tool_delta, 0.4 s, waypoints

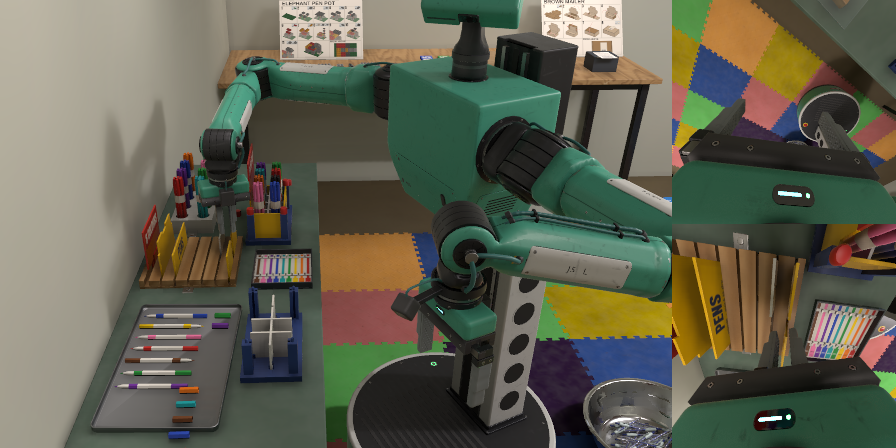R -257 745 1351, 0 100 0, 94 0 34, 16. L 156 601 690, 0 100 0, -44 0 90, 110. Base. Camera 850, 0 48 88, 100 0 0

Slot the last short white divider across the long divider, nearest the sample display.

R580500518500500535500 L500501498500500500500 B500500500
